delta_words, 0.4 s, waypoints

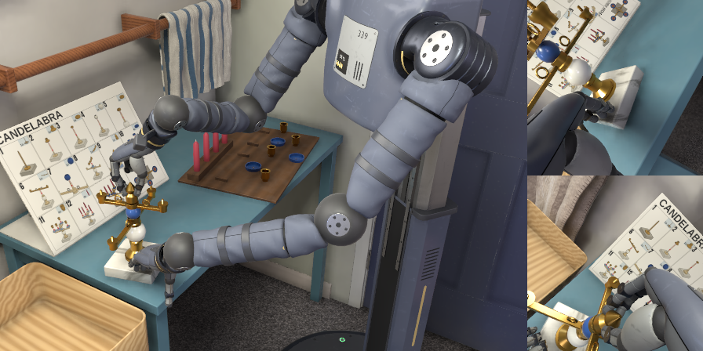R -280 669 1103, 0 100 -2, -95 0 32, 12, tips 14 31 124, 25 56 126, 6 60 125, -10 42 56, -22 42 51. L -214 850 1001, -18 98 9, 52 17 -84, 96, tips 15 12 123, 21 -106 124, 4 -107 125, -13 -107 122, -28 -104 102. Base. Camera 882, 1 49 87, 100 -3 0

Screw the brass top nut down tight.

R down 1 near 1 tipaway 1 cw 8 close 12t504515495i498493497m500493497r500500500l500500500 L right 1 down 3 near 1 tipnear 1 tipright 1t500500500i500500500m500503501 B500500500
